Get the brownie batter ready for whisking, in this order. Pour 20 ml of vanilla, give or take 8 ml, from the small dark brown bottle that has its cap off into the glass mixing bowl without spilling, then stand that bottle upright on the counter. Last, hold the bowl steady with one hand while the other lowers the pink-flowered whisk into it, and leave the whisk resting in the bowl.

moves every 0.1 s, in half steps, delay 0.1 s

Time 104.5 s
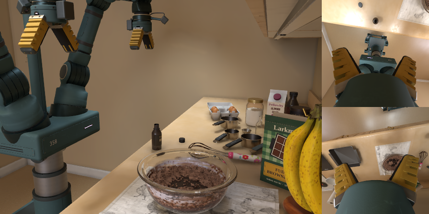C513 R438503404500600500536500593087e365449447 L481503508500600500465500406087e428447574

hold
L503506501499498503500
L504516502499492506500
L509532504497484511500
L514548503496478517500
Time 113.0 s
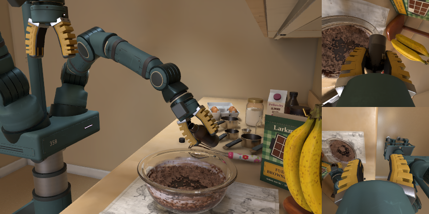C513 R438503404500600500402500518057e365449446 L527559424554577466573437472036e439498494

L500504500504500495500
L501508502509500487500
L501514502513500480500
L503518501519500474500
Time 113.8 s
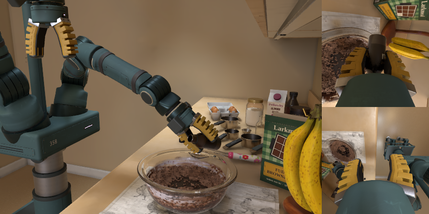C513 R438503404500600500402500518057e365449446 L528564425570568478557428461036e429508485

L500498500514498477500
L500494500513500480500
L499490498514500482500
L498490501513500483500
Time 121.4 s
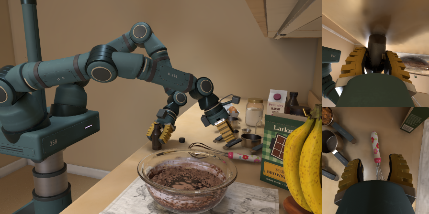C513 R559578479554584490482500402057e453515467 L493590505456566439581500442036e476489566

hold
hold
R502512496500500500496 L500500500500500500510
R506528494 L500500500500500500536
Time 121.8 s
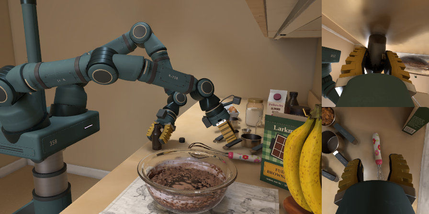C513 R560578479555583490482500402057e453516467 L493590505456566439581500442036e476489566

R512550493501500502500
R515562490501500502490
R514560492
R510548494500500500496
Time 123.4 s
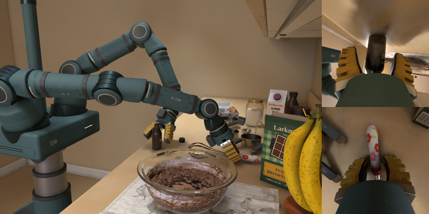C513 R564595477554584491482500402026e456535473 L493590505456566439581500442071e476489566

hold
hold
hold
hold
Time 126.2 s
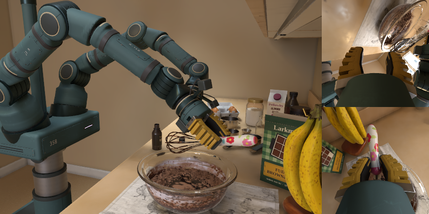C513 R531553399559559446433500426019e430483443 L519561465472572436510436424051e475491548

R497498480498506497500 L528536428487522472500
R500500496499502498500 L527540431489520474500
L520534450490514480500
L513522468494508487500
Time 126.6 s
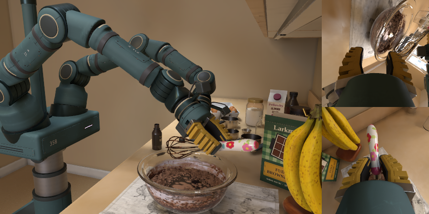C513 R530553393558557442429501430019e431485442 L524567452476571434487431429051e478505537

L507510484496504493500
hold
hold
hold
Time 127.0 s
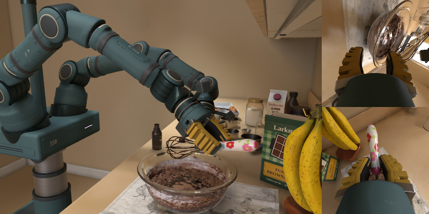C513 R530553393558557442429500430019e431485442 L526571446477571433477429433051e478510533

L499506494500500500496
L496514486
L491524478
L489530471
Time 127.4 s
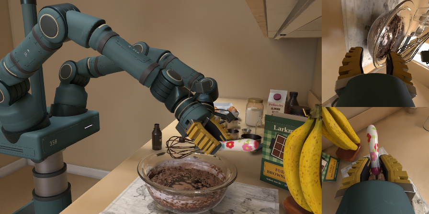C513 R530553393558557442429500430019e431485442 L526572444477571433477429433051e478511532

L491530470500498500485
L493526474500498500483
L494518483500500500500
L496510490
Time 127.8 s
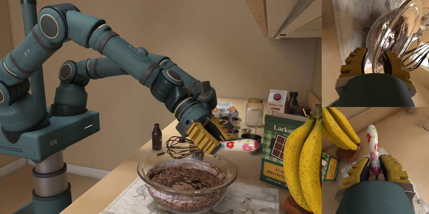C513 R530553393558557442429500430019e431485442 L524579438478571433478429433034e477517527

hold
hold
L500498500500500500466
L500500500
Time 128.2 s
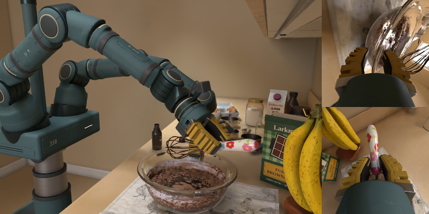C513 R530553393558557442429500430019e431485442 L523580437478571433478429433033e477518526

hold
hold
hold
hold
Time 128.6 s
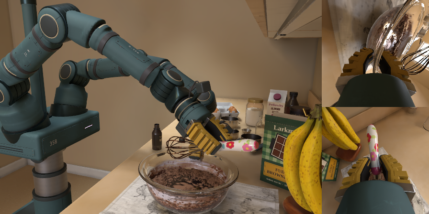C513 R530553393558557442429500430019e431485442 L523580437478572434477430432008e477518525

R498510501499500498500
R496522505498500497500
R495540508493500493500
R495554510489500490500
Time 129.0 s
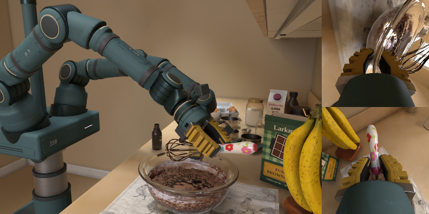C513 R530556393558556442429501430019e431485442 L523580437478572435477431432008e477518525

R495562510489500490500
R493560511491500489500
R493548511492500491500
R497534514494500494500
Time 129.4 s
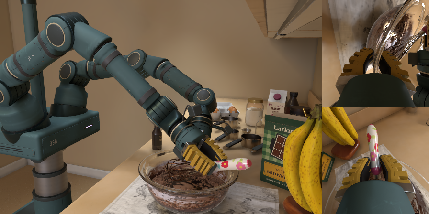C513 R529568395562547438429500430019e435491442 L523580437478572435477431432008e477518525

R497524511495500496500
R497518511
R498514508498500497500
R499508506
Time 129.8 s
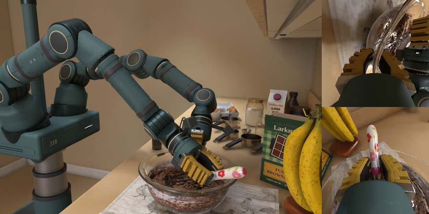C513 R528574398564543436429500429019e437495441 L523580437478572435477431432008e477518525

R499504503
hold
hold
hold
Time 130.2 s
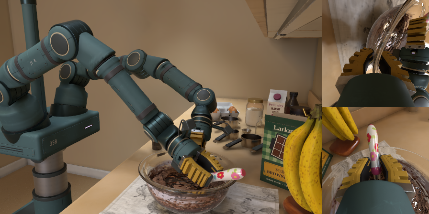C513 R528575399564542436429501430019e437496441 L523580437478572435477431432008e477518525

hold
R500500500500500500527
hold
hold
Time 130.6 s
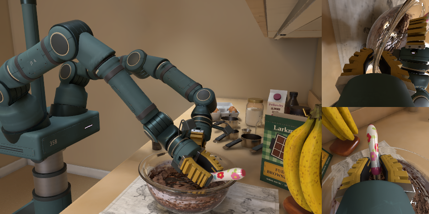C513 R528575399564542436429501430019e437496441 L523580437478572435477431432008e477518525

hold
hold
hold
hold
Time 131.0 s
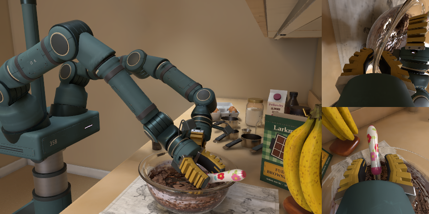C513 R528575399564542436429501430044e437496441 L523580437478572435477431432008e476518525

hold
R497494502 L502496499494498501515
R494482506
R490464511 L502496499494498501532
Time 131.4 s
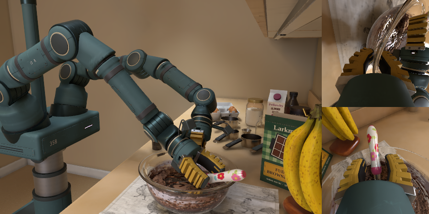C513 R528575399564542436429501430044e437495441 L523580437478572435477431432008e477518525

R483442518
R474424526500500500505
R467416530e454430510 L499502503
R466414533500500500530 L500500504
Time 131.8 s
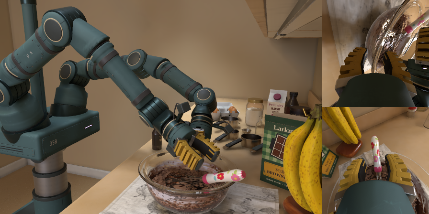C513 R524563403564542436429501429044e432485443 L524580437478571433477430433040e477518525

R465416534 L501496506500500500500
R469428534498500501519 L505484516
R477448524 L509470530
R489472512 L516458544500500500513
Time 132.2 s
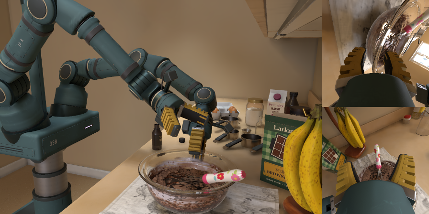C513 R517546410565542436429500429086e421471446 L524578439478571433477429433040e477517527

R496488505 L520452558
L521452567501500502537
L524454572
L521462564500500500524
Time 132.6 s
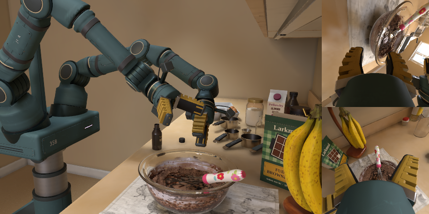C513 R515542412564542436429500429087e418468448 L527570449478571433477429433051e479507537

L513476544
L508488524
hold
hold
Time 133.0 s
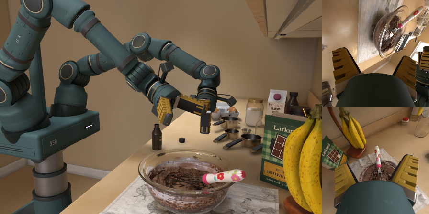C513 R515542412564542436429500429087e418468448 L531562461478571433478429433087e479502544

L500500500
hold
hold
hold
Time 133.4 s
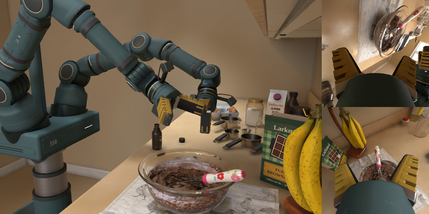C513 R515542412564542436429500429087e418468448 L531562461478571433478429433087e479502544

hold
hold
hold
hold
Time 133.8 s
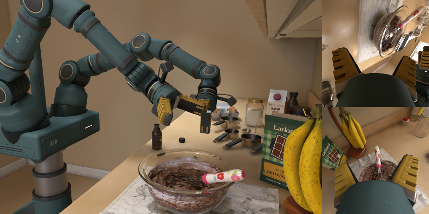C513 R515542412564542436429500429087e418468448 L531562461478571433478429433087e479502544

hold
hold
hold
hold
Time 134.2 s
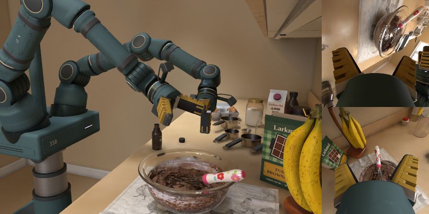C513 R515542412564542436429500429087e418468448 L531562461478571433478429433087e479502544

hold
hold
hold
hold
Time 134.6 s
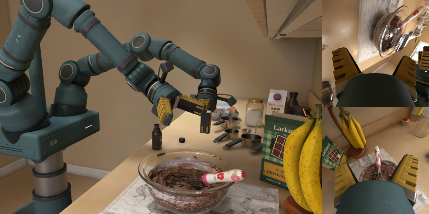C513 R515542412564542436429500429087e418468448 L531562461478571433478429433087e479502544

done
